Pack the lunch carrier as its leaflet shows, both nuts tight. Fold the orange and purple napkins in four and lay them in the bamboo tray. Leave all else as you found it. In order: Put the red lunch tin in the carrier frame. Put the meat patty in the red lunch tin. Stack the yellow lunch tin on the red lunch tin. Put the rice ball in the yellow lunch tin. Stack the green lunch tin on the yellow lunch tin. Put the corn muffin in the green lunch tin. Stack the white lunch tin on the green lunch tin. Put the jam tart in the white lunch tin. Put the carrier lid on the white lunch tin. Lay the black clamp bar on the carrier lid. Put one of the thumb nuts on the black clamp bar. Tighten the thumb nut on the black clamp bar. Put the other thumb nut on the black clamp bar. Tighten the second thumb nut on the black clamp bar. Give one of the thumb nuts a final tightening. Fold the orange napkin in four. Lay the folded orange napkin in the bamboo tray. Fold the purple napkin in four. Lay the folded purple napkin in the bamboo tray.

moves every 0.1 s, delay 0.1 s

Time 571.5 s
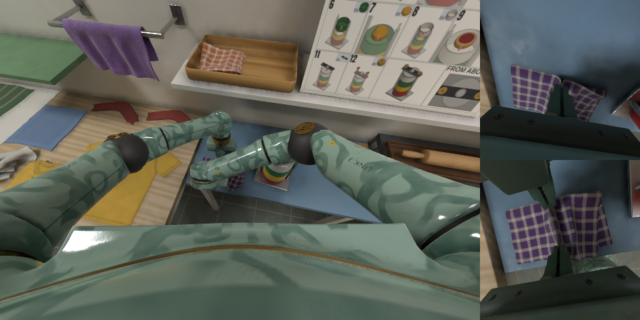C561 R478660313505595532598500483002e539572301 L482659337497599485598501482003e434580299

R503493490501496499500 L500492491500496500500
R503492491500495500500 L499491491499495500500
R503491492500493500500 L498491492500493500500
R504490492500490500500 L497490493500491500500
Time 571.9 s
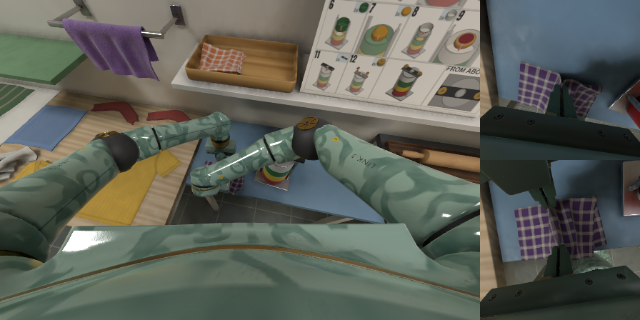C561 R480656309504594533599500489002e540570303 L482656333498599485599501489003e428579299

R505489493500489500500 L497489493499489500500
R506489493500488500500 L496489493499487500500
R506489494500487500500 L496489493500486500500
R506489496500486500500 L496489494500486500500
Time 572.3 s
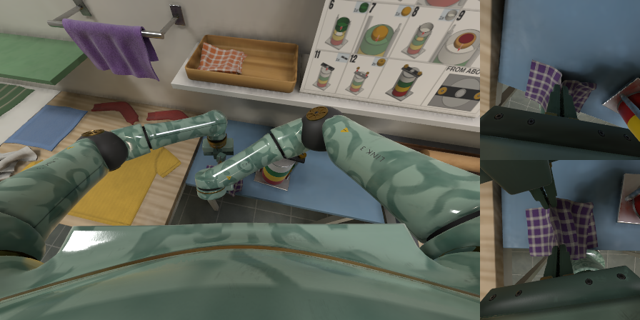C561 R481652306499594534600500503002e544566306 L481652330500599485600500503003e422577298

R506489497500486500500 L496490495499487500500
R506490497500487500500 L496490495499487500500
R506491497500487499500 L496490495499487500500
R506491499500486499500 L496491494499486499500
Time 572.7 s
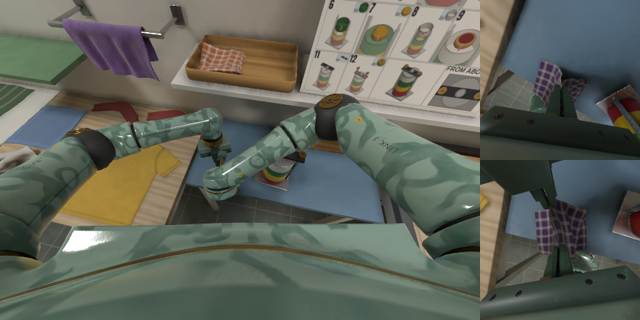C561 R484647304491594532596500526002e549561309 L478647327504599485596500526003e417575298

R505491499499486500500 L496491494498486499500
R506491499498486500500e510485505 L496491495498486500500
R506491500499485499500e509484505 L496491495498486500500
R505491501499485499500 L496491494498485499500
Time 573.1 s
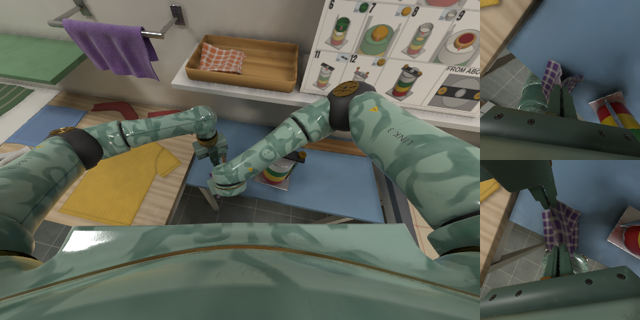C561 R487643304485595529588500547002e554555311 L477643325508598484589500546003e412573297

R505491501498486499500 L497491494498485498500
R506491502498486499500 L497491495499486499500
R505491503499486499500 L497491496499486499500
R505491503499486499500 L498491496498486499500
